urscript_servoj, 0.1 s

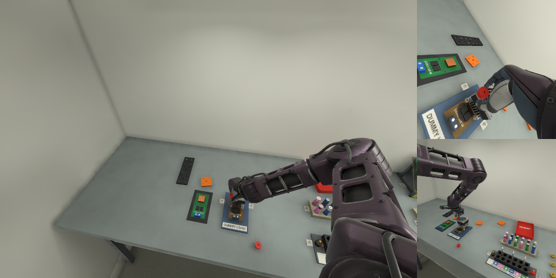R joints 73 61 -124 105 10 -42 104, 446 -288 109, 0 0 -100, 99 -13 0, 19, tips 13 18 104, 12 62 106, 5 37 60, -8 33 53, -18 33 48. Torso joints 879. Base. Camera 127 -38 758, 69 -30 -66, -41 -91 0
servoj([1.2819, 1.0723, -2.1699, 1.8254, 0.1762, -0.7316, 1.8113])
rq_move(196)
set_thumb([0.013, 0.018, 0.104])
set_index([0.012, 0.062, 0.106])
set_middle([0.005, 0.037, 0.060])
set_ring([-0.008, 0.033, 0.053])
set_little([-0.018, 0.033, 0.048])
set_torso([0.879])
set_base([0.000, 0.000, 0.0000])

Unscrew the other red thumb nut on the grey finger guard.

servoj([1.1854, 0.9806, -2.0204, 1.8393, 0.3534, -1.1390, 2.0934])
set_index([0.012, 0.061, 0.105])
set_middle([0.005, 0.037, 0.062])
set_ring([-0.008, 0.033, 0.055])
set_little([-0.018, 0.033, 0.049])
